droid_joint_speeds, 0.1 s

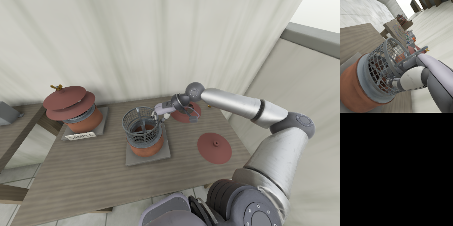R joints 111 78 76 122 -52 -48 -39, 415 -106 190, 9 27 -96, 29 91 28, 0, tips 13 32 105, 19 42 106, 3 42 103, -11 44 102. Torso joints 654. Base. Camera 122 -34 584, 61 -26 -75, -40 -92 0

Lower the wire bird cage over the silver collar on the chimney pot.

[-0.09, 0.00, -0.09, 0.00, -0.03, 0.11, -0.11, 1.00, 0.000, 0.000, 0.000, 0.001, 0.015, 0.008, 0.000, 0.000, 0.000, 0.000, 0.000, 0.000, 0.000, 0.000, 0.000, 0.00]
